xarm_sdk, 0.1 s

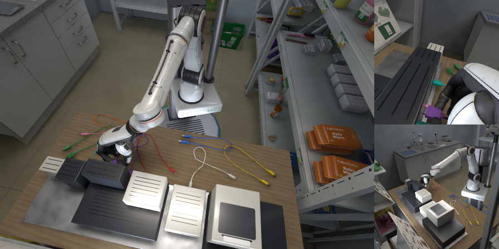R 526 -442 95, 35 -15 -93, -48 -88 -4, 3, tips 25 48 153, 26 84 155, 9 62 100, -14 57 90, -30 56 81. Base. Camera 866 -269 810, -54 18 -82, 23 97 5
arm.set_servo_cartesian([526.0, -441.9, 94.5, -177.4, -22.1, -29.8])
arm.set_gripper_position(21)
arm.move_thumb(24.6, 48.0, 153.0)
arm.move_index(25.6, 83.6, 155.1)
arm.move_middle(8.8, 61.7, 100.3)
arm.move_ring(-13.8, 57.4, 89.6)
arm.move_little(-29.6, 55.8, 81.0)
base.move(0.0, 0.0, 0.0)

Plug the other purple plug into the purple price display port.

arm.set_servo_cartesian([526.8, -442.1, 95.3, -177.6, -21.8, -29.8])
arm.set_gripper_position(0)
arm.move_thumb(27.7, 72.9, 141.0)
arm.move_index(30.5, 59.6, 142.1)
arm.move_middle(8.8, 61.7, 96.2)
arm.move_ring(-13.8, 57.4, 85.5)
arm.move_little(-28.9, 56.5, 78.2)
base.move(0.2, -0.1, 0.0)
